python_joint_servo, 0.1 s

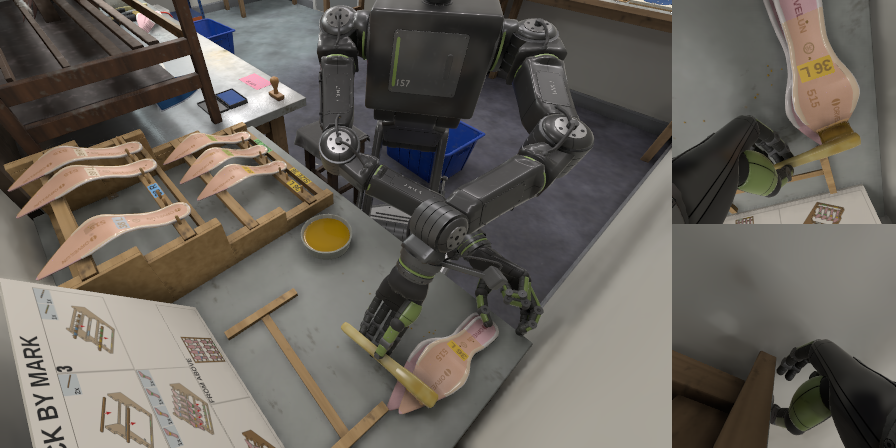R joints 61 -7 -94 64 -29 -38 21, 597 213 818, 98 -2 -21, 4 100 7, 40, tips 14 19 124, 23 74 126, 6 75 125, -10 40 66, -22 39 60. L joints 81 8 -84 52 -111 57 30, 714 3 856, 87 -34 -35, 36 -4 93, 4, tips 14 -41 122, 21 -57 126, 4 -62 126, -14 -63 122, -28 -65 110. Torso joints 330. Base. Camera 924 -16 1387, -65 -16 -75, -23 97 -1
right.servo_j([1.071, -0.130, -1.636, 1.112, -0.512, -0.672, 0.358])
right.gripper.move(0.040)
right.move_thumb(0.014, 0.019, 0.124)
right.move_index(0.023, 0.074, 0.126)
right.move_middle(0.006, 0.075, 0.125)
right.move_ring(-0.010, 0.040, 0.066)
right.move_little(-0.022, 0.039, 0.060)
left.servo_j([1.407, 0.135, -1.467, 0.916, -1.938, 0.994, 0.520])
left.gripper.move(0.004)
left.move_thumb(0.014, -0.041, 0.122)
left.move_index(0.021, -0.057, 0.126)
left.move_middle(0.004, -0.062, 0.126)
left.move_ring(-0.014, -0.063, 0.122)
left.move_little(-0.028, -0.065, 0.110)
torso.move(0.330)
base.move(0.000, 0.000, 0.000)

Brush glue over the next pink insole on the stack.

right.servo_j([1.062, -0.129, -1.634, 1.105, -0.522, -0.665, 0.375])
right.move_thumb(0.026, 0.019, 0.124)
right.move_little(-0.021, 0.039, 0.060)
left.servo_j([1.406, 0.133, -1.471, 0.932, -1.946, 0.996, 0.542])
left.gripper.move(0.000)
left.move_thumb(0.019, -0.060, 0.114)
left.move_index(0.020, -0.044, 0.120)
left.move_middle(0.004, -0.062, 0.125)
left.move_ring(-0.013, -0.057, 0.120)
left.move_little(-0.028, -0.065, 0.109)
